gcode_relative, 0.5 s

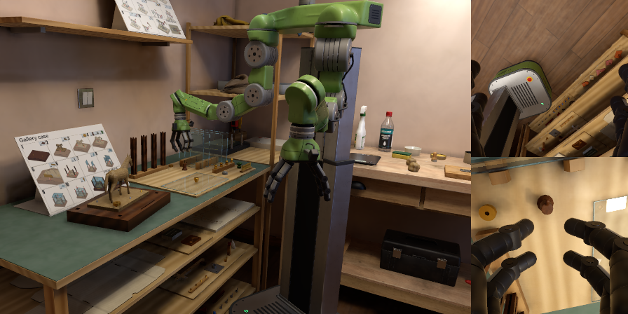R 250 -589 940, -2 12 -99, -35 93 12, 28, tips 19 -22 147, 18 22 146, -18 22 146, -18 -22 146. L 439 450 1046, 0 0 -100, 92 -39 0, 126, tips 18 74 147, 18 -74 147, -18 -74 147, -18 74 147. Base. Camera 1096 1126 1356, -55 -80 -23, -83 56 4

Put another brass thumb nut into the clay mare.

T1 G91 G1 X10.9 Y-76.1 Z-47.3 A-0.9 B4.4 C-5.8 S28.3
T2 G91 G1 X0.7 Y-1.3 Z0.3
